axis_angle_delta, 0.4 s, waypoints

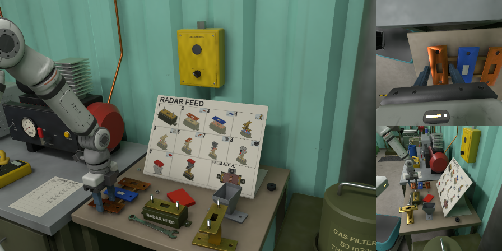R 461 124 22, 0 1 -100, 94 35 1, 49. Camera 68 -677 612, 64 67 -38, 71 -71 -5

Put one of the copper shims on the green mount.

position: 0.1 0.0 0.0; gripper: 3.2
